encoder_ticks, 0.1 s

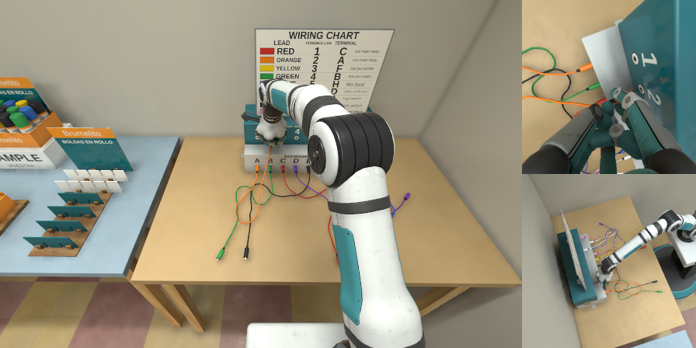R joints -14 38 72 -4 57 89, 747 151 986, 24 0 -97, 28 -96 7, 20, tips 0 25 107, 17 -7 152, 9 16 152, 4 -10 125, 23 9 79. Torso joints 608. Base. Head 0 45. Camera 24 188 1557, 71 0 -71, 0 -100 0
1894,2478,2866,2003,2691,3057,20,0,25,107,17,-7,152,9,16,152,4,-10,125,23,9,79,608,0,0,2048,2049,2560

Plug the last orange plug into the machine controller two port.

1896,2495,2835,2007,2716,3052,24,0,27,99,11,0,149,10,7,149,11,-16,114,20,7,92,608,0,0,2048,2048,2560
